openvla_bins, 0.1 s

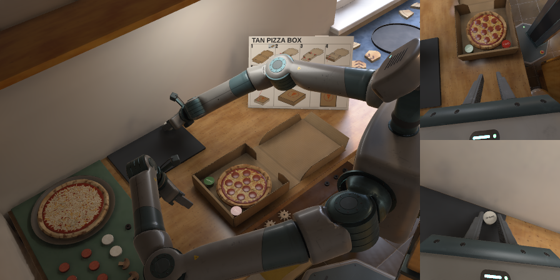R -170 -66 1841, -47 20 86, 65 -58 49, 38. L -84 197 1450, 42 44 79, 58 54 -61, 38. Base. Camera 1279, -9 -70 -71

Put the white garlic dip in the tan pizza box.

128 123 123 128 129 128 71 128 128 128 128 128 128 75 128 128 128
